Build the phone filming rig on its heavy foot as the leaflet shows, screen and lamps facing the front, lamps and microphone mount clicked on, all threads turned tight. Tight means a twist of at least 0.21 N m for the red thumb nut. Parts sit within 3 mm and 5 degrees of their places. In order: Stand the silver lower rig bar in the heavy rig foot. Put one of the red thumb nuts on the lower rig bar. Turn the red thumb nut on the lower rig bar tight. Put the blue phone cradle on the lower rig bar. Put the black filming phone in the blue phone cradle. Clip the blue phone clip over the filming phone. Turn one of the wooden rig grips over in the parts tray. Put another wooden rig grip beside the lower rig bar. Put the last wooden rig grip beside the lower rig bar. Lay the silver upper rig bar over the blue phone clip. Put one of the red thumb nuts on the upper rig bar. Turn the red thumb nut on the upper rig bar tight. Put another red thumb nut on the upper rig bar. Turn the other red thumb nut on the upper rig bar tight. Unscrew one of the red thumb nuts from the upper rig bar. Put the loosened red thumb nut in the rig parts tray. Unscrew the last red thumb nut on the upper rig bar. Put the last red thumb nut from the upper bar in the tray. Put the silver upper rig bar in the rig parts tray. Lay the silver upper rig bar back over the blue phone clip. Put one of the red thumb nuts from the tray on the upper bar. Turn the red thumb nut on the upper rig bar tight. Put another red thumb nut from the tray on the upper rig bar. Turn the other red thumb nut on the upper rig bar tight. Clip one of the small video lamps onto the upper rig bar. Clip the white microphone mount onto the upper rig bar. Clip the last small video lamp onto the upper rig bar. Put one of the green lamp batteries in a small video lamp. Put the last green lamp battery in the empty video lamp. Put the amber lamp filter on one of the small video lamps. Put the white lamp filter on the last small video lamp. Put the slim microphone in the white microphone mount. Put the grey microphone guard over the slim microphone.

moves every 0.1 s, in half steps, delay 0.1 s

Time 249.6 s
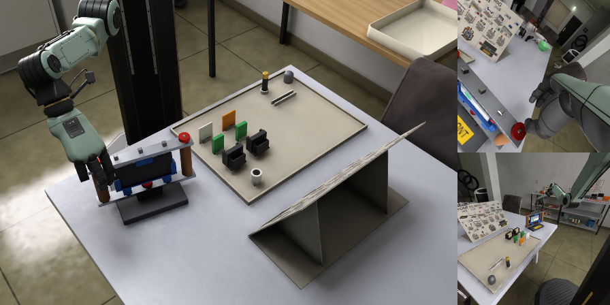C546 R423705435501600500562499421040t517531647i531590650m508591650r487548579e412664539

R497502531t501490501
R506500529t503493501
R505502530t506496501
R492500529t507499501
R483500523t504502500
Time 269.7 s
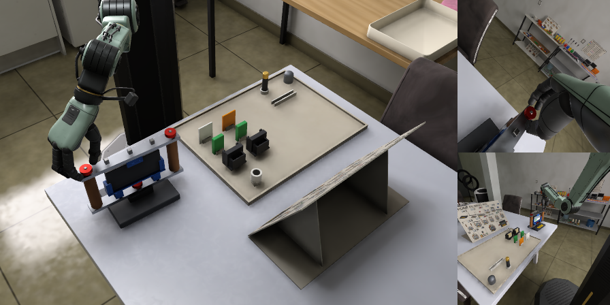C546 R415706440500600499438499422038t517527648i531584650m508583649r487551572e424670550

Rt502496500m500506500r500499506
Rm500503500r500498505
hold
hold
hold
R500496500
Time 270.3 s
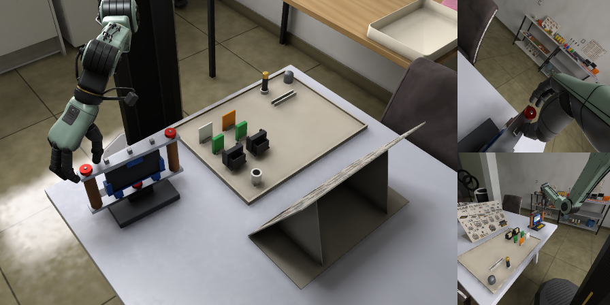C546 R415706440500600499438499422050t519522648i530590650m508591650r487548579e424670550

R500480498502504500500
R501466496
R501474496500502500500
hold
R500498500
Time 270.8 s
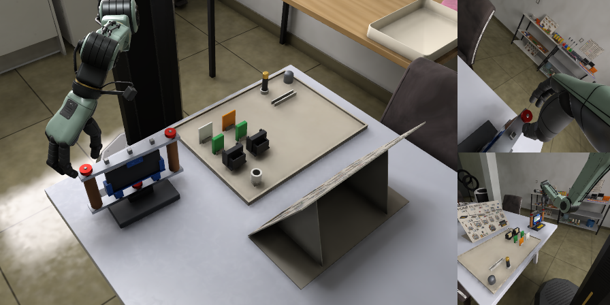C546 R415701440500600500436500423050t519522648i530590650m508591650r487548579e424669548

hold
R502498502t500502500i500499500m500499500
R515490508500494500500t500504500i500496500m500495500
R533482517502486500500t501506500i500498500m500497500r500500499
R555480526502476500500t500500501m500499500r500500501
R572484534500468500500t500499500m500499500
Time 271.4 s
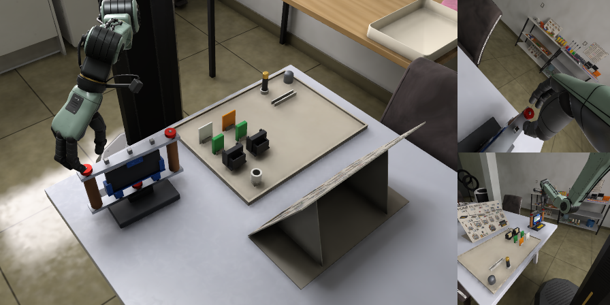C546 R420698442500600500442500418042t520526648i530588650m508587650r487548579e425669549

R581492540502464500500t500508499i500495500m500495499r500501499
R585494542502464500500t500501500i500499500m500499500r500501500
R587498541502462498500t500502500i500499500m500499500
R587500541502462498500t500497500m500502500r500500501
R587502541502462498500t500498500m500501500
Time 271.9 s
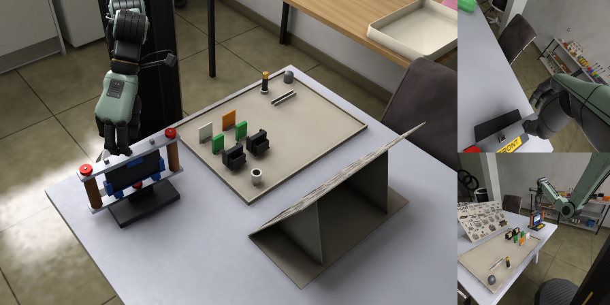C546 R443696453500600501473501404038t519528648i530586650m508585649r487549580e428672559

R587506541502462500500
R587508541502462500500
R587512541502462498500
R587516541502462498500
R587518541502464498500
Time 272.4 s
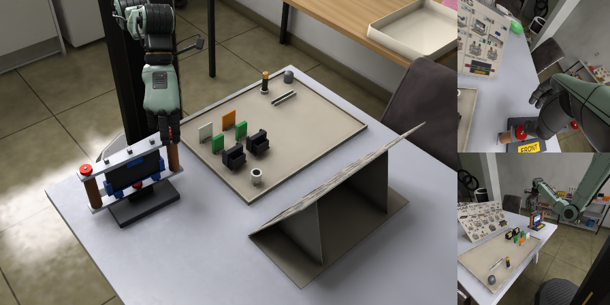C546 R467698465499600501510501400041t519526648i530586650m508586649r487549580e430674566

R587522541502464500500
R587528541502462500500
R585536542502462498500
R583546542502462498500
R578558537502466498500
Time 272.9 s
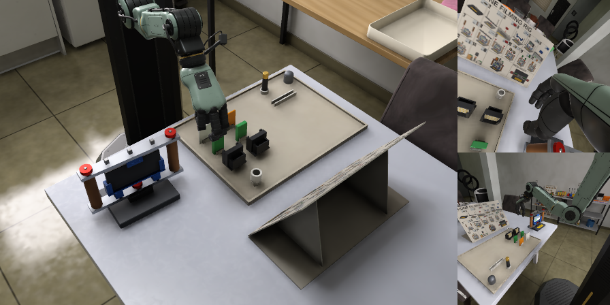C546 R492706476497600502544503410041t519526648i530586650m508586649r487549580e433675570

R570570532502470498500
R550576523502478498500
R528572512500488498500
R511556504
R502538502
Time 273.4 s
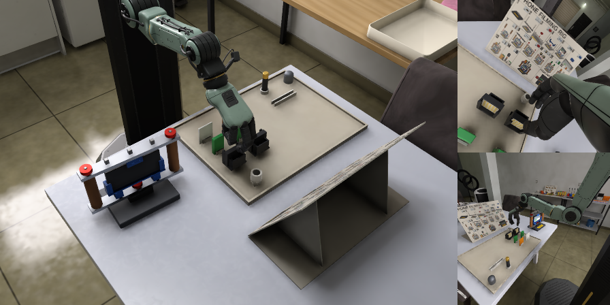C546 R506725483497600502562504422041t519526648i530586650m508586649r487549580e434675571

R500520500
R498506500500500500500
hold
hold
R500518500
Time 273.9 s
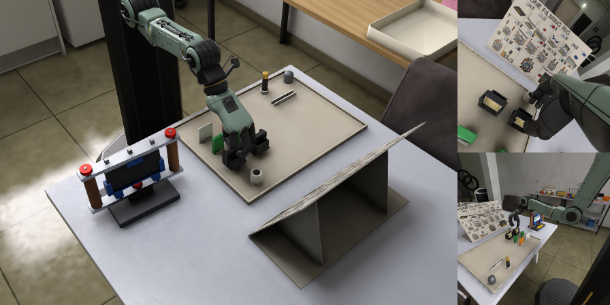C546 R506728483497600502562504422041t519526648i530586650m508586649r487549580e434675572

R500536500500498498500
R498544502
R498542500
R500532500
R500520500
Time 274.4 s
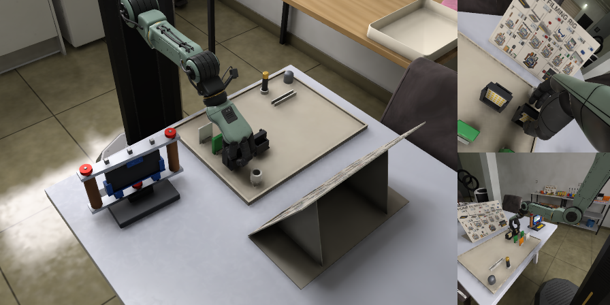C546 R506738483498600502563503422041t519526648i530586650m508586649r487549580e434675572

hold
R500502500
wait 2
Rt500501500i500499500m500499500
Rt500505500i500496500m500496500
hold
Rt500504500i500496500m500496500
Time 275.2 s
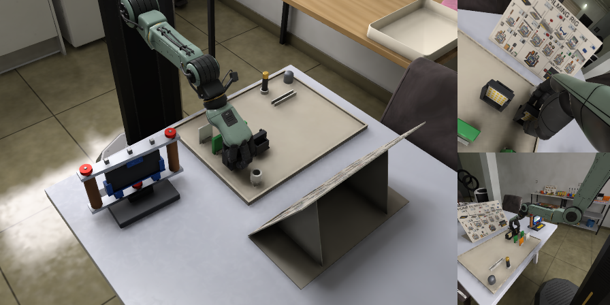C546 R506740483498600502563503422038t519528648i530584650m508585649r487549580e434675572

Rt500503500i500496500m500496500
Rt500503500i500496500m500496500
Rt500499500i500496500m500499500
Rt501511498i500496499m500496499r500500498
Rt502524493i499490497m499490496r500500496
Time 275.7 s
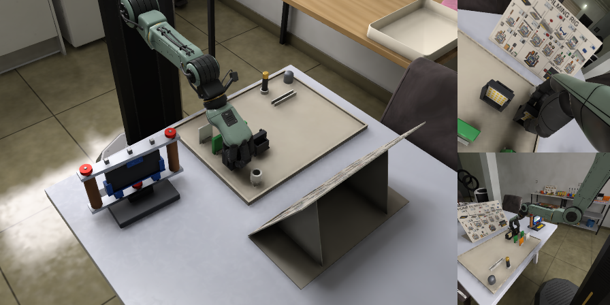C546 R506740483498600502563503422030t519531649i531579650m508580650r487549580e434675572

Rt504534488i498486495m499486494
Ri498485495m499485494r500500496
Rt503532489i498483495m500484494r500500497
Rr500500497
Rr500500497
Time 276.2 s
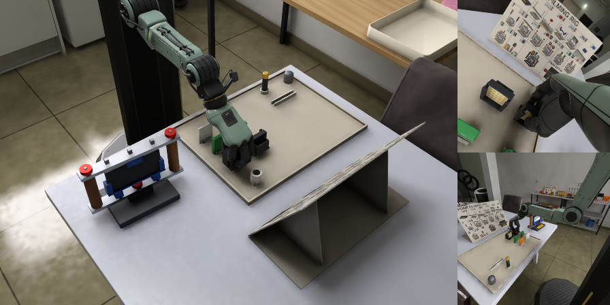C546 R506740483498600502563503422026t520534648i531579650m508579649r487549574e434675572

hold
R500496500r500501497
R498478500
R496454499r500501497
R491430497
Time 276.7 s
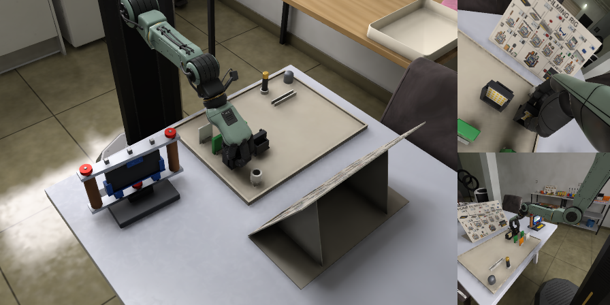C546 R506738483498600502563503422026t520534648i531579650m509579649r487550570e434675572

R483412494500502500500r499501498
R470404488
R459404484
R448408480502502502500
R438414475502504500500
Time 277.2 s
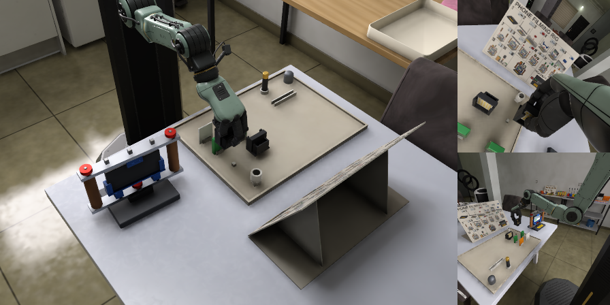C546 R499714481499600501562502422026t520534648i531579650m509579649r486551567e432675571

R429422470500504500500
R421430470500504500500
R414440467502504502500
R410450465502504502500
R405462462500506500500
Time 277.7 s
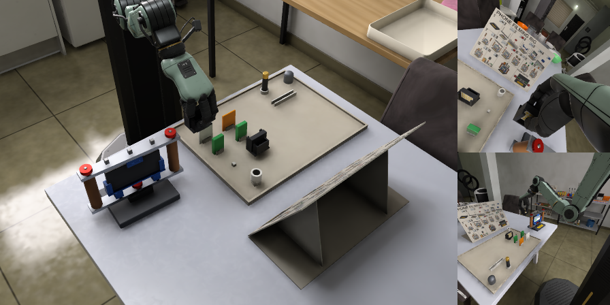C546 R479694473500600502559501419026t520534648i531579650m509579649r486551567e430674566

R403474462500506500500
R412494467
R427510473500504502500
R455522483
R483524493t504532488r500501500
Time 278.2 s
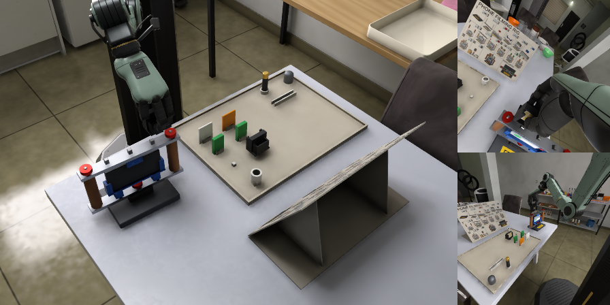C546 R455689464500600502556501417026t519534648i531579650m509579649r486551567e424673560

R498516498
hold
R500500500
hold
hold
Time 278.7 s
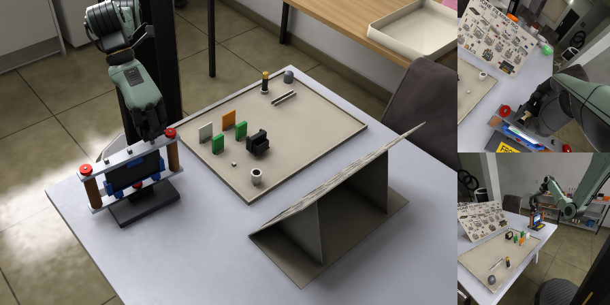C546 R453693463500600502555502417026t520534648i531579650m509579649r486552567e424673561

R500504500500500498500
R498510502498502498500
R498514502
R500514502
R500516500
